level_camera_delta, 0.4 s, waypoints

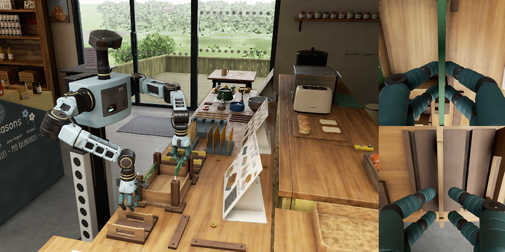R -248 802 1181, 0 100 0, -25 0 -97, 15, tips 19 -16 131, 19 16 131, -19 16 131, -19 -16 131. L -36 699 1412, 0 100 4, 97 1 -25, 1, tips 19 8 130, 19 -9 131, -19 -9 131, -19 9 130. Base. Camera 1676, 0 35 94, 100 0 0

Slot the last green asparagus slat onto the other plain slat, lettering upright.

R500500500t500500500i500500500m500500500r500500500 L502511500499499499499t499478488i500533477m500533477r500469479 B500500500
